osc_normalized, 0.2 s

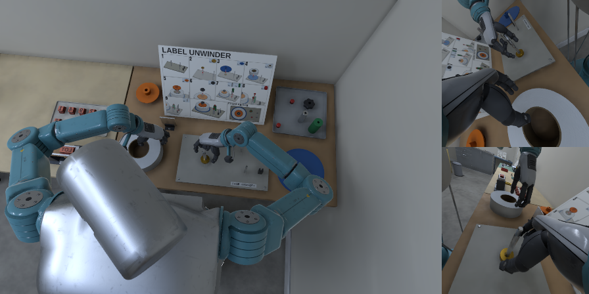R 339 -99 60, -34 17 -92, 45 89 0, 41, tips 16 8 125, 15 85 126, 6 43 70. L 358 101 92, -8 24 -97, -30 92 26, 60, tips 15 -9 124, 21 -84 125, 4 -84 126. Base. Camera 34 -185 1077, 32 3 -95, 10 -100 0

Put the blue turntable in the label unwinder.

[0.000, 0.000, 0.000, 0.000, 0.000, 0.000, -0.13, -0.003, -0.009, 0.000, 0.000, 0.017, 0.000, 0.000, 0.001, 0.012, 0.000, 0.000, 0.000, 0.000, 0.000, 0.000, -0.25, 0.000, 0.000, 0.000, 0.000, 0.000, 0.000, 0.000, 0.000, 0.000, 0.000, 0.000, 0.000]
